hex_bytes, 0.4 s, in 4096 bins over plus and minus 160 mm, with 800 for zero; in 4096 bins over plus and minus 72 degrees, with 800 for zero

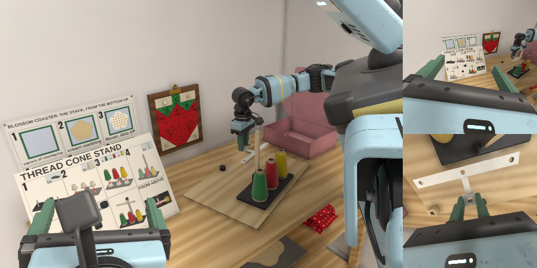R 134 505 998, -1 100 -1, -63 -1 -77, 26. L -141 214 273, -32 7 95, 92 27 29, 110. Base. Camera 633, -3 40 92, 100 8 0

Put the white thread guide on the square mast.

89585435380C7FC801FFF800800800800800800000800800800
